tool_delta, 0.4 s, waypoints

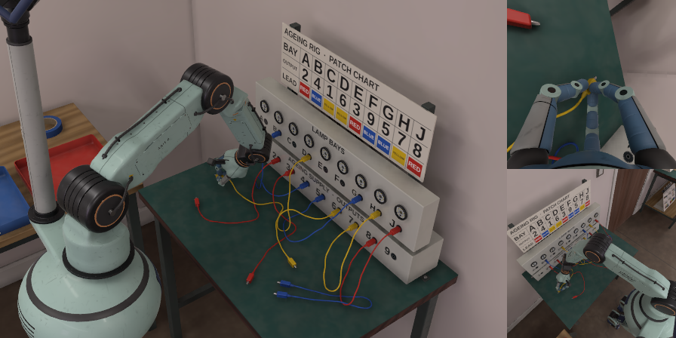R -107 1289 1581, -47 76 44, 30 -33 89, 5, tips 0 -14 146, 4 2 144, -10 8 146. Base. Camera 2090, 0 63 78, 100 0 0

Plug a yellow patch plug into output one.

R503501497500500500495t500503498i501501500m502494498 B500500500
